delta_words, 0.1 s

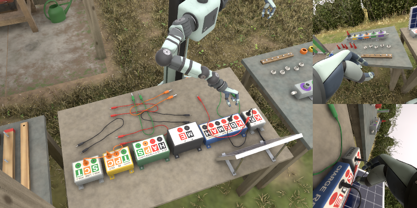R 434 1114 799, 20 76 -62, 98 -10 19, 14, tips 13 21 104, 12 58 105, 6 36 62, -8 34 55. L 747 986 1447, -31 84 -44, -82 0 57, 14, tips 13 -20 104, 13 -58 105, 6 -37 62, -9 -34 55. Base. Camera 1238, 0 81 58, 100 0 0

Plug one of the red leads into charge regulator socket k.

R left 15 up 8 away 13 tipaway 9 ccw 2 tipleft 3 open 1t500500500i500500500m500500499r500500499 L right 1 near 1 close 1t500500500i500500500m499500500r500500500 B500500500
